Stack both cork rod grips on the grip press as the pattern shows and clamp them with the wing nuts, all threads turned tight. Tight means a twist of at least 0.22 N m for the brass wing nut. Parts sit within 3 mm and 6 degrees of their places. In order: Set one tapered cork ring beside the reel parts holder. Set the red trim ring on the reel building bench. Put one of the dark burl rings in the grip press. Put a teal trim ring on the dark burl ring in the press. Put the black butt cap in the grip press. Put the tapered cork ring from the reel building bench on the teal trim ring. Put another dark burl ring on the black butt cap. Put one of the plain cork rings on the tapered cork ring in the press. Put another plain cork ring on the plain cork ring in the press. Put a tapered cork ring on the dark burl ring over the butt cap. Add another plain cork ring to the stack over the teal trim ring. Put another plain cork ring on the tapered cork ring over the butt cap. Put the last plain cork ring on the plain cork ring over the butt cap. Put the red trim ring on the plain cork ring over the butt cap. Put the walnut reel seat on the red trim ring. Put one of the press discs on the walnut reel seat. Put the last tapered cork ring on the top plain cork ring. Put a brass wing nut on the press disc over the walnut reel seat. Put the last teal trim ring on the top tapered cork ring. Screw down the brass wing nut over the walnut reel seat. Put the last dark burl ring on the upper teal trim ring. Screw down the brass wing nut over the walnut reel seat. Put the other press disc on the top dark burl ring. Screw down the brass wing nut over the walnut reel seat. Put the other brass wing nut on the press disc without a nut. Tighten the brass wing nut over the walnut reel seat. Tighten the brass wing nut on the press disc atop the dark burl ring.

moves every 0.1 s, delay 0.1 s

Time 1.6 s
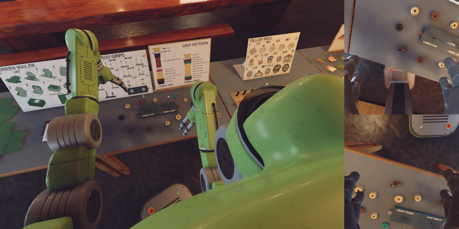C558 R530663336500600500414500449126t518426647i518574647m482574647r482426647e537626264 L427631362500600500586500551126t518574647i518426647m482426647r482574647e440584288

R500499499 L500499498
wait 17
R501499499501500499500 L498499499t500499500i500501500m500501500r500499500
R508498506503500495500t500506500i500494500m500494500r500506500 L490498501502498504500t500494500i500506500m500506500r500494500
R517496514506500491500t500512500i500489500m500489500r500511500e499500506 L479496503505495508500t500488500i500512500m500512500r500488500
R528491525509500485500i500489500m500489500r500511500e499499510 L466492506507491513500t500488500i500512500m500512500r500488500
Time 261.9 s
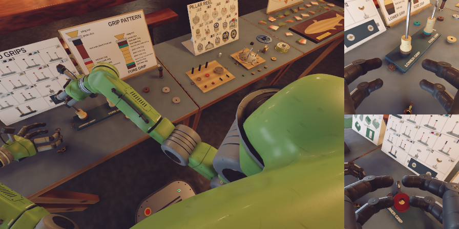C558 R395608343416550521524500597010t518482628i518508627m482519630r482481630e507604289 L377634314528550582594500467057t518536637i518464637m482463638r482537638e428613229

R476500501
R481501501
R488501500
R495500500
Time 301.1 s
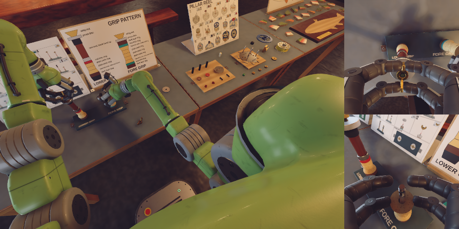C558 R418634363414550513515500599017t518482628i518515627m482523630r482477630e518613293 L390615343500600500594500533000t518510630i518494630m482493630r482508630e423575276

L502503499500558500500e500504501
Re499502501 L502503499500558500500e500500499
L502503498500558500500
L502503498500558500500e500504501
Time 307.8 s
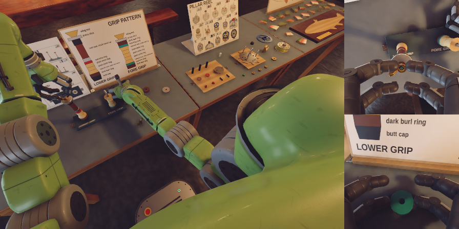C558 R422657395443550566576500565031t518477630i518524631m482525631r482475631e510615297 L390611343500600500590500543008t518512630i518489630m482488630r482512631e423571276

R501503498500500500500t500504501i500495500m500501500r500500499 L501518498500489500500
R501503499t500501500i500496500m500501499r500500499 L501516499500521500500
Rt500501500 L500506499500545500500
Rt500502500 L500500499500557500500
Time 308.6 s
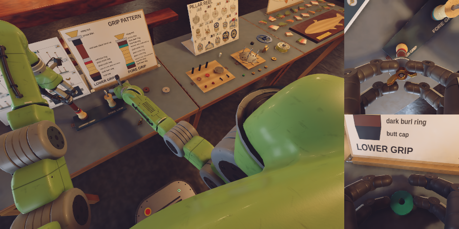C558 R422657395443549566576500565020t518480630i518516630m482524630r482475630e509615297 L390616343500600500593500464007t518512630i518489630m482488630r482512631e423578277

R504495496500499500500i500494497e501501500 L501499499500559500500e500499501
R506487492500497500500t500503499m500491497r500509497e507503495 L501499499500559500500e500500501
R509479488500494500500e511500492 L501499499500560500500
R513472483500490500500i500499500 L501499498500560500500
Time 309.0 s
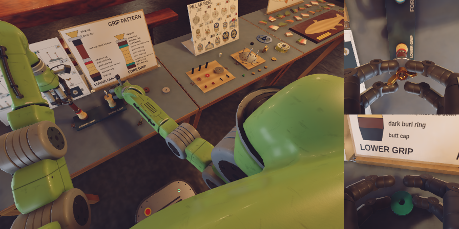C558 R423654392441550564574500568009t518484628i518510627m482523630r482476630e511616295 L390617342500600500536500407007t518512630i518489630m482488630r482512631e423578276

R514465479500486500500 L501499499500559500500
R513460476500482500500 L501499499500559501500
R510457475500478500500 L501499499500559501500t500500501
R506455474500476501500 L501499499500559500500m500500501
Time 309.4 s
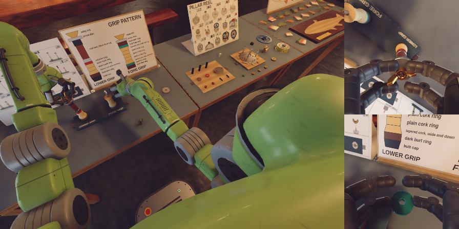C558 R428641384430550551559500581008t518485628i518509627m482523630r482476630e519615291 L390617343500600500454500411007t518512630i518489630m482488630r482512631e422582278

R500455473500476501500 L501499499499559500500
R490459473500478500500 L501500499499559500500
R481464474500479500500 L501499499500559500500
R477476475500483500500 L500499498500560500500
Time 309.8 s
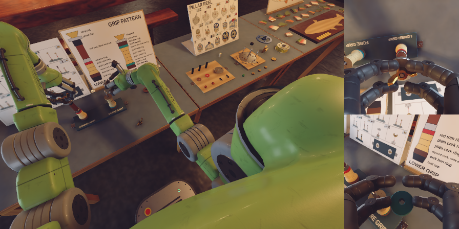C558 R426624372417549527531499595007t518485628i518509627m482523630r482476630e520611292 L390617343500600500403500474008t518512631i518489630m482488631r482512631e422582278

R478489477500488500500 L500498498500554500500
R485498481499493500500 L501490499500528500500t500500499m500500499
R493501486499496500500 L501481499500501500500
R498501492 L501483498500492501500
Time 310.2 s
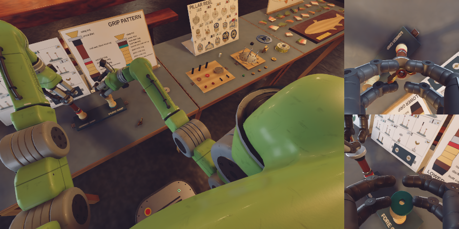C558 R419620364414550515517500599007t518485628i518509627m482523630r482476630e517607294 L390615343500600500405500530007t518512631i518489630m482488631r482512631e422581278

hold
R501499499 L501499499500499500500
hold
L501499499500496500500
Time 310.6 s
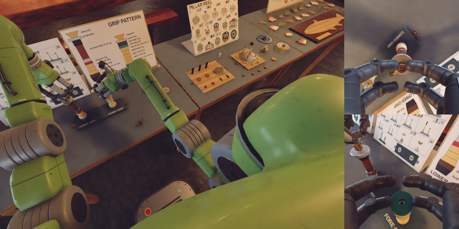C558 R418620363414550514516500599007t518485628i518509627m482523630r482476630e517608294 L390612343500600500403500524007t518512630i518489630m482488630r482512631e422577278

R499499499e499501501 L501500498500477500500e501492498
R498500499e498500502 L501499498501456500500e501493498
R499501499 L500498499501444500500
R500504499 L501500499500442500500
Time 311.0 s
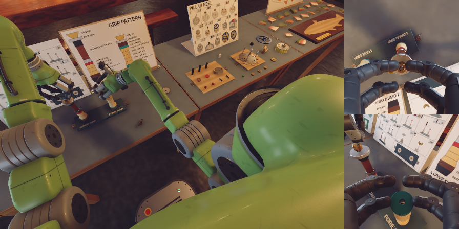C558 R418622363414550514516500599007t518485628i518509627m482523630r482476630e517609294 L390613342500600500401500483007t518512630i518489630m482488630r482512631e423576277

R501504499 L500499499500443500500e500492500
R501506499 L501499499501443500500e500499502
R501507499 L501499499501442500500e499500502
R500509499 L501499499500442500500e499498501
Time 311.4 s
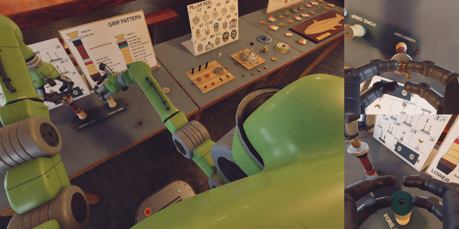C558 R418623363414550514516500599007t518485628i518509627m482523630r482476630e517609294 L390612343500600500445500417007t518512630i518489630m482488630r482512631e423573276

R500515499 L501499499500442500500e499498501
R501521499e500506499 L501500498500442500500e499500501
R501518499e501504499 L501499499501443500500e499501501
R501512499 L500499499501446500500e499501500
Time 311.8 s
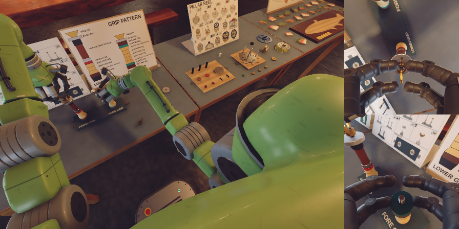C558 R418629363414550513516500599007t518485628i518509627m482523630r482476630e517611293 L390612342500600500524500403007t518512630i518489630m482488630r482512631e423572276

R500507499 L501500498500465500500
L501499498500486500500
hold
L500499499
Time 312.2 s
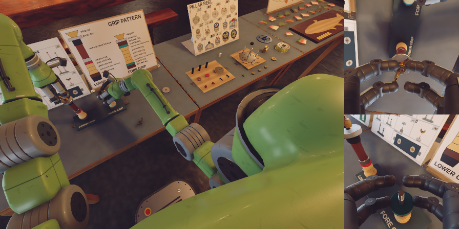C558 R417632363414550513516500599007t518485628i518509627m482523630r482476630e518612293 L390612342500600500561500421007t518512630i518489630m482488630r482512631e423571276

R501499499
hold
Rt500499500e499499501 L501499499500496500500e499503502
Rt500495502i500506503m500496499r500504499 L501499499500477500500e499502501
R501501499t500487504i500517505m500504502r500496502 L501500499500456500500e499500501
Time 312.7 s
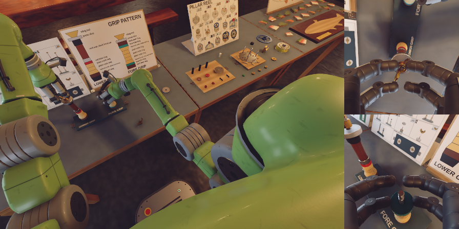C558 R418632363414550514516500599008t518485628i518509627m482523630r482476630e518612293 L390611343500600500562500422007t518512630i518489630m482488630r482512631e423571276

R501500499t500482506i500524507m500510504r500490504 L501500498501445500500e499500500
R502498499i500521504m500511503r500489503 L501501499501446500500e499503500
R506496499t500492502i500513502m500509502r500491502 L501509499500463500500
R512496499m500504500r500496500 L500517499500486500500
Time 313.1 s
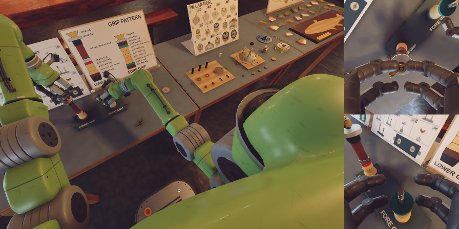C558 R418632363414549514516500599045t518468634i518529633m482531634r482469633e518611293 L390612343500600500597500478007t518512630i518489630m482488630r482512631e423572276

R521498502500501500500m500501500r500499500e503499499 L501515498500519500500e499520502
R529499506e505498499 L501506499500545500500e499515503
R537503513500501500500 L501500499500558500500e499506503
R541506521501502500500 L501499499500561500500e499499500
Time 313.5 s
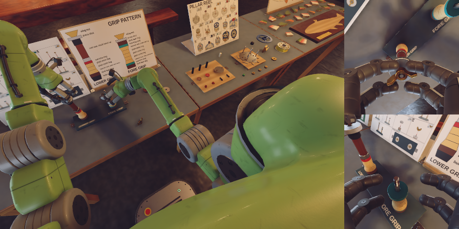C558 R425631364414550514517500599052t518466634i518534634m482535634r482465634e522611291 L390617343500600500593500463007t518512630i518489630m482488630r482512631e423577276

R541512527500503500500 L501499499500561500500
R538515530500503500500 L501499499500561501500e499500501
R535518532 L500499499500561501500
R533520533500502500500 L501499499500561500500e499499501
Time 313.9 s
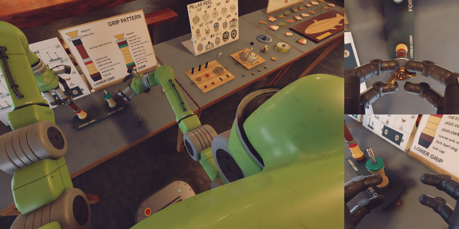C558 R441635374415549517520500598052t518466634i518534634m482535634r482465634e526612293 L390617343500600500532500405007t518512630i518489630m482488630r482512631e423578276

R530523533500503500500e502500513 L501499499499561500500t500500501m500500501e499498502
R528525531500503499500e502498511 L501499499499562500500e499498502
R522524526500502499500e502497512 L501500499500561500500e499500502
R516523520 L500500498500561500500
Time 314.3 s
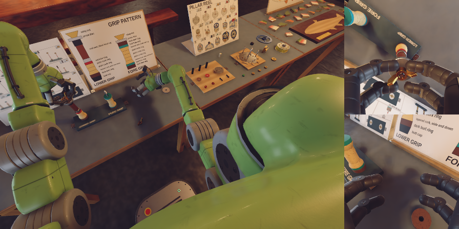C558 R454645388415549520523500597053t518466634i518534634m482535634r482465634e528613301 L390617343500600500449500414008t518512631i518489630m482488631r482512631e423578276

R509518512500501500500 L500499498500561500500m500499500e499499501
R505513505 L500500499499558500500t500500499
R502506500 L501499498500537500500m500499500
R500502499 L501499498500515500500
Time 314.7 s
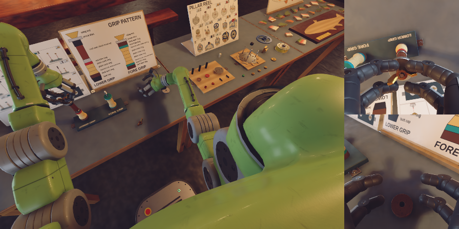C558 R459654394415549520524501597053t518466634i518534634m482535634r482465634e529613306 L390618342500600500402500481008t518512631i518489630m482488631r482512631e423579276

hold
L500499499t500499500
R500500499t500502497i500497497m500497497r500503497e499501501 L500499499500504501500e500497500
R501505498t500509497i500491497m500491497r500509497 L500499499500524501500e500497500
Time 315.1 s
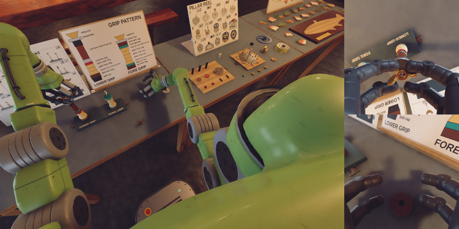C558 R459655394416549521524500597053t518466634i518534634m482535634r482465634e529613306 L390618342500600500400500495008t518512630i518489630m482488631r482512631e423580277

R501510498t500512497i500488497m500488497r500512497 L501498498500541500500
R500508499i500489499m500489499r500511499e500512500 L501489499500526500500e499489501
R500503499i500495500m500494500r500505500e499510500 L500481499500497500500m500501499e499481501
Rt500505500i500495500m500500499r500499500 L501483499501469500500e500482501
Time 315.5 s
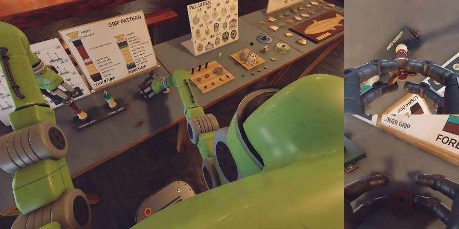C558 R459657394416549521524500597031t518477631i518524631m482525631r482475631e529615306 L390616342500600500405500531007t518512631i518489630m482488631r482512631e423577276

Rt500501499i500499499m500497498r500502498 L501492498501452500500e499491501
Rt500502499i500496498m500494497r500506497e499502501 L500499498500443500500e499496501
Rt500503497i500494496m500491496r500510496 L500500498500442500500t500501500e499500502
Rt500503498i500494497m500491497 L500499499500442500500e499500502
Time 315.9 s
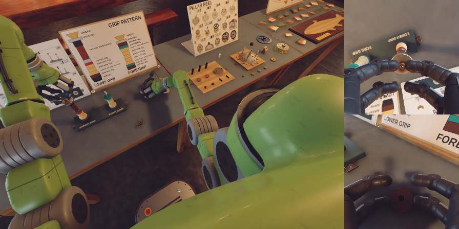C558 R459658394416549521524500597024t518480630i518520630m482524630r482475630e529617306 L390613343500600500404500473007t518512631i518489630m482488630r482512631e423573276

L500499499501443500500e499499501
L500500498501442499500e499500501
R500498499 L500500498501442499500e499501502
R500496499 L500499498500442500500e499501503
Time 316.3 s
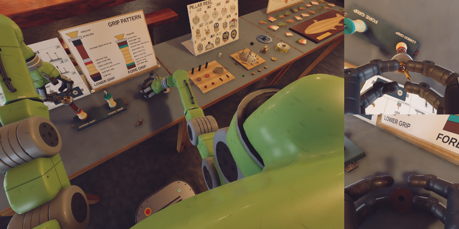C558 R459657394416550521524500597016t518483628i518515627m482523630r482476630e529617306 L390612342500600500454500411008t518512631i518489630m482488630r482512631e423572276

R499493499 L501499499500442500500e499501503
R497486496e499499501 L501500499500442500500e500499501
R493478493e499500498 L500499498501442500500e499499501
R487470488501499500500e498499498 L500498498501442500500e499500501
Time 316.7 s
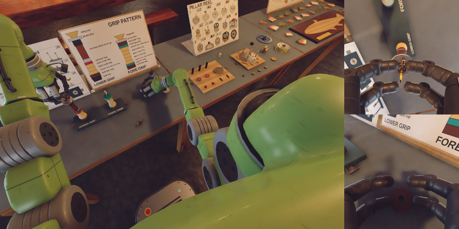C558 R458655393416550521524500597016t518483628i518515627m482523630r482476630e529617305 L390612342500600500533500406008t518512631i518489630m482488630r482512631e423572276

R481465484501498500500e497498497 L500499498501442500500e499501501
R475462480e496497498 L500500498501442500500e499500502
R472464477500498500500 L500502498500445500500e499503502
R469466475500497500500 L500510499500463500500
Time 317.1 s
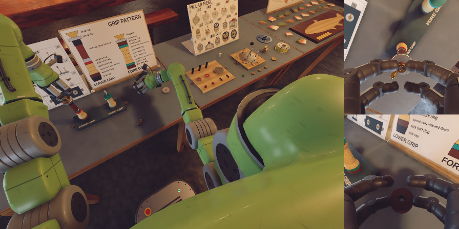C558 R451641388416550520523499597016t518483628i518515627m482523630r482476630e527616302 L390612342500600500592500460008t518512631i518489630m482488630r482512631e423572276

R468467474500497500500 L501518499500486500500
R467471474500497500500 L501515499500519500500
R466471473500497501500 L501506499500545500500
R464475471 L500499499501559500500
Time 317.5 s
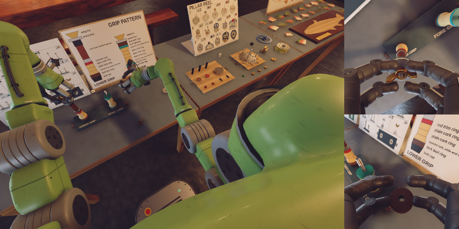C558 R438629378415550517519499598016t518483628i518515627m482523630r482476630e523613298 L390618342500600499598500482008t518512631i518489630m482488630r482512631e423577276

R464479471500498500500e492498497 L501499498500561500500m500499501e499504501
R468486474500498500500 L501499498500561500500e500499501
R473491479 L501499499500561500500e500497501
R481496484 L500499499500561500500t500499500
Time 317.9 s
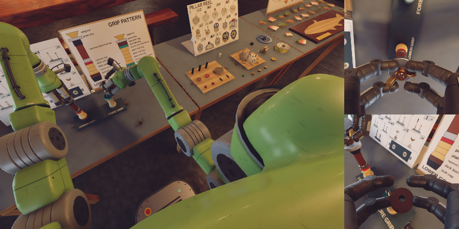C558 R424621367415550515517499599016t518483628i518515627m482523630r482476630e518612296 L390618342500600500552500414008t519512631i518489630m482488630r482512631e423579276

R488499489e496501499 L501499499500557500500e499499502
R495501494 L501499499500537500500
L501499499500515500500
hold
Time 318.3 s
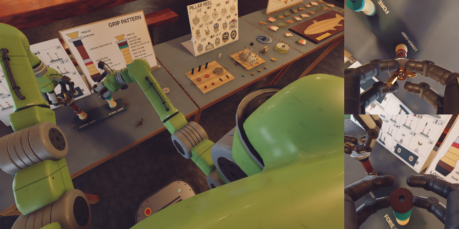C558 R418620362414550514516500599016t518483628i518515627m482523630r482476630e516612295 L390618343500600500481500402007t519512631i518489630m482488631r482512631e423579276

hold
Lm500499500
hold
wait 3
R502501499 L501499499500524501500t500501500e500499502
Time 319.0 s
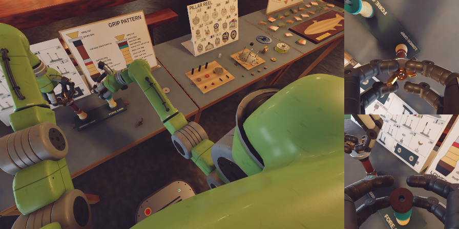C558 R418621362414550514516500599016t518483628i518515627m482523630r482476630e516612295 L390618342500600500479500402007t519512631i518489630m482488631r482512631e423579276

R504503500 L501499499500548501500e500499503
R503504500 L501499499500561500500e500499502
R502504500 L501499499499562500500e499499502
R501504499 L501499499499561501500e499499502
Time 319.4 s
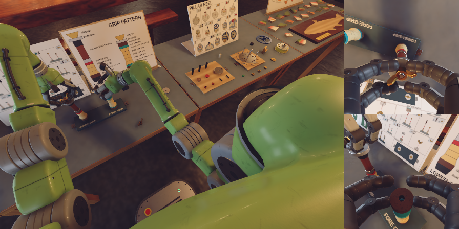C558 R418622363414550514516500599016t518483628i518515627m482523630r482476630e517613294 L390618343500600500424500435008t519513631i518489630m482488631r482512631e423579276

R501505499 L501500499500561501500e500500501
R500505499 L501499499500561500500t500499500
R500507499 L501498498500556500500
R500512499 L501489499500530500500
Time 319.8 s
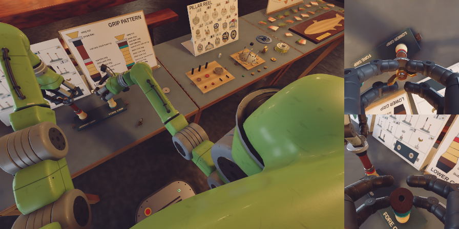C558 R418624363414550514516500599016t518483628i518515627m482523630r482476630e517614294 L390618343500600500401500515008t519512631i518489630m482488631r482512631e423579276

R501516499 L501481499500498500500
R501514499 L501482499500469500500e499483502
R501509499 L501492498500455500500m500501500
R501505499 L500499499500466500500
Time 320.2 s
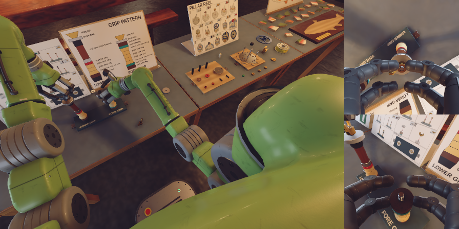C558 R418630363414550514516500599016t518483628i518515627m482523630r482476630e517615293 L390613343500600500400500504007t519512631i518489630m482487631r482512631e423575277

L500499499
hold
hold
hold
hold
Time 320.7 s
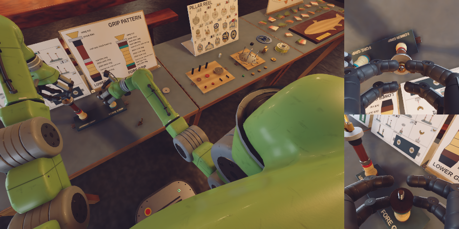C558 R419631363414550514516500599016t518483628i518515627m482523630r482476630e518616293 L390613342500600500401500483007t519512631i518489630m482488631r482512631e423574276

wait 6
R500500499 L501499499500477500500
R500501499t500497502i500504502m500495499r500505499e499499501 L501499499500454500500e500497501
R501500499t500491505i500513507m500504504r500496504e499499502 L501499499501443500500e499499501
R503498499t500484508i500520510m500512507r500488507 L500500499501442500500e499501501
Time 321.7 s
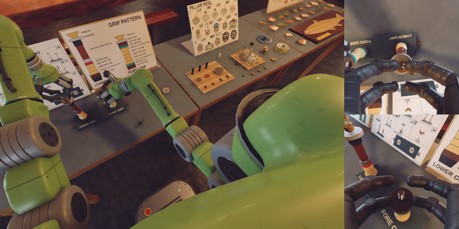C558 R418631363414550514516500599017t518482628i518515627m482523630r482476630e518616293 L390612343500600500411500454007t519512631i518489630m482488631r482512631e423572276

R507497499t500484507i500519508m500514506r500487506 L500500499500442500500e499500501
R512497499m500511504r500489504 L500499498500442500500e499501503
R522497501t500495502m500505501r500495501 L501499498500442500500e499502502
R530498503 L501499499501442500500e499502502
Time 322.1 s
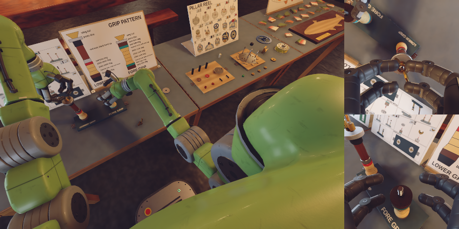C558 R421631362414550514516500599054t518465637i518535637m482536637r482464637e519616292 L390613343500600500473500404007t519512631i518489630m482488631r482512631e423573276

R540501509500501500500e508502498 L501499499501442500500e499499501
R546505514e515505498 L501499499501442500500e499500501
R548507518500501500500r500501500 L501499499500442500500e499500502
R548509520500502500500 L501500499500442500500e499500502
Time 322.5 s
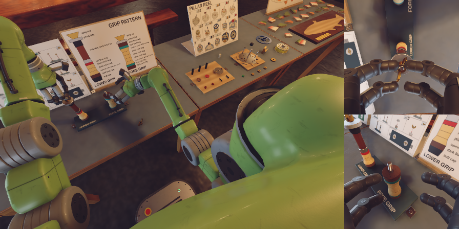C558 R436632366415550515517499599057t518464638i518537637m482537637r482462637e525618290 L390613343500600500552500414007t519512631i518489630m482488631r482512631e423573276

R546511521500502500500 L501499499501443500500e500500502
R546513522500502500500 L501501498501446500500e500501500
R544514523500502500500 L500510498500463500500
R544515523500502500500 L500518499500486500500
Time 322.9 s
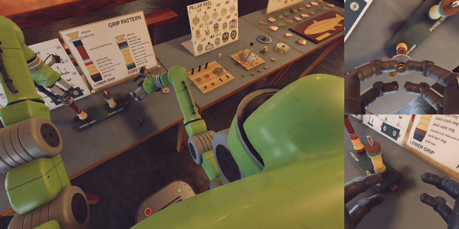C558 R455636375415549517520500598057t518464638i518537637m482537637r482463637e530619291 L390613343500600500597500478007t519512631i518489630m482488631r482512631e423573276

R543517523500502500500 L500516499500518500500
R542518524500502499500 L500506499500545500500
R541519524500502499500 L501500498500559500500
R539521523 L501499498500561500500e499504501
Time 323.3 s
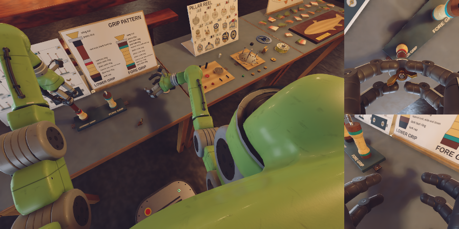C558 R473643385415549519522500598057t518464638i518537637m482537637r482463637e534619296 L390619343500600500593500463007t519512631i518489630m482489631r482512631e423578276

R533521519500502500500 L501499499500561500500m500499500
R525520515 L500499499500561500500t500501500e499498501
R515516509 L500499499500561500500
R508512504 L500499498500557500500e500499502
